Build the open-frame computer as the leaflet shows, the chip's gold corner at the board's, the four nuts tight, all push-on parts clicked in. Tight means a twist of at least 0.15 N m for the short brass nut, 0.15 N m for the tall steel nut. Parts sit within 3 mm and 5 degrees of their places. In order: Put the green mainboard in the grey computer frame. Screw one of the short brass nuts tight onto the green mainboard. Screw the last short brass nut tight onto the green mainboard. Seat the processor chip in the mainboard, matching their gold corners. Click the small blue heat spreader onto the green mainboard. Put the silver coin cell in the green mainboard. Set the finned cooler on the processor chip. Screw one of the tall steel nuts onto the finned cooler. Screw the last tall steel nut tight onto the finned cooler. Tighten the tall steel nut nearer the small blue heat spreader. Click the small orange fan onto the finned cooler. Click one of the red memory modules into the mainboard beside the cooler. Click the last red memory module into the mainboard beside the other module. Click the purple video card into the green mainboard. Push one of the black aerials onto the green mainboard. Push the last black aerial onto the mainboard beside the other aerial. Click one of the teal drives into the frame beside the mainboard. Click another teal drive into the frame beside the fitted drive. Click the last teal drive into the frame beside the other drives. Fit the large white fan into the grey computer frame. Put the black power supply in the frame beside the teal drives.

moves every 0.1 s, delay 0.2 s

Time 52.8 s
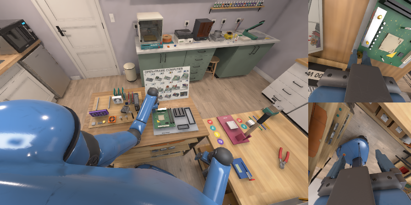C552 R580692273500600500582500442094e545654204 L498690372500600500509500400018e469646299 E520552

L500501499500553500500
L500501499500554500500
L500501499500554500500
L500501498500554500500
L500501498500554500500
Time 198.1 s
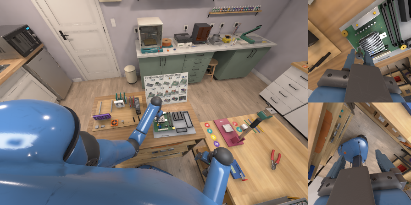C552 R580691273500600500582500442094e546654204 L504694355500600500592500460030e467652286 E520552

L500500500500447500500
L500499500500448500500
L500499500500448500500
L500500500500447500500
L500500500500447500500
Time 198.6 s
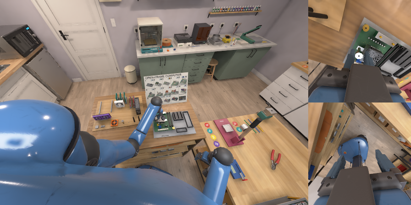C552 R580691273500600500582500442094e546654204 L504694355500600500576500566030e467651286 E520552

L500500500500447500500
L500500499500459500500
L500500499500481500500
hold
hold
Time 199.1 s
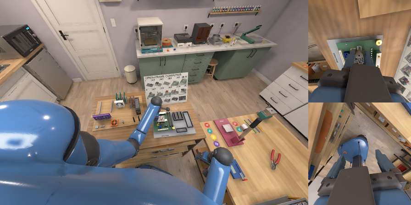C552 R580691273500600500582500442094e545654204 L504694355500600499508501600030e467651286 E520552

L500500500501500500470
hold
hold
hold
hold
